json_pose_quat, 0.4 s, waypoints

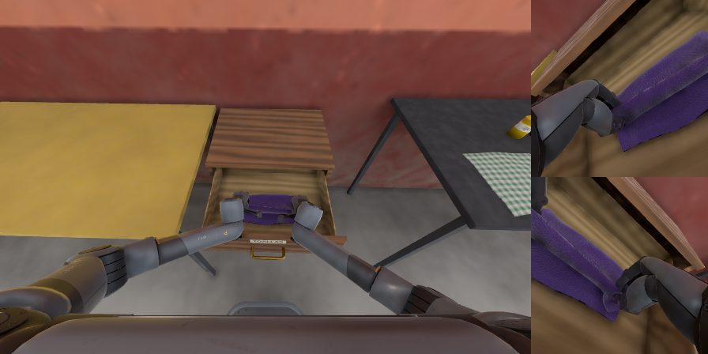R 517 -129 55, 0 -2 -100, 100 -2 1, 1, tips 17 43 121, 25 59 124, 6 61 124, -13 55 121. L 536 90 53, 0 0 -100, -100 3 0, 0, tips 16 -43 121, 25 -59 124, 6 -59 125, -13 -53 121. Base. Head 0 53. Camera 125 0 823, 61 0 -80, 0 -100 0
{"right": {"position": [0.517, -0.129, 0.055], "rotation": [0.008, 0.714, 0.700, -0.005], "gripper": 0.001, "thumb": [0.017, 0.043, 0.121], "index": [0.025, 0.059, 0.124], "middle": [0.006, 0.061, 0.124], "ring": [-0.013, 0.055, 0.121]}, "left": {"position": [0.536, 0.090, 0.053], "rotation": [0.000, -0.698, 0.716, -0.003], "gripper": 0.000, "thumb": [0.016, -0.043, 0.121], "index": [0.025, -0.059, 0.124], "middle": [0.006, -0.059, 0.125], "ring": [-0.013, -0.053, 0.121]}, "base": [0.000, 0.000, 0.000], "head": [-0.001, 0.920]}

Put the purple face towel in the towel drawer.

{"right": {"position": [0.507, -0.129, 0.045], "rotation": [0.003, 0.713, 0.702, -0.010], "gripper": 0.000, "thumb": [0.021, 0.063, 0.111], "index": [0.024, 0.044, 0.118], "middle": [0.006, 0.052, 0.120]}, "left": {"position": [0.526, 0.091, 0.044], "rotation": [-0.005, -0.698, 0.716, 0.002], "thumb": [0.021, -0.066, 0.110], "index": [0.024, -0.043, 0.118], "middle": [0.006, -0.050, 0.121]}, "head": [0.000, 0.919]}
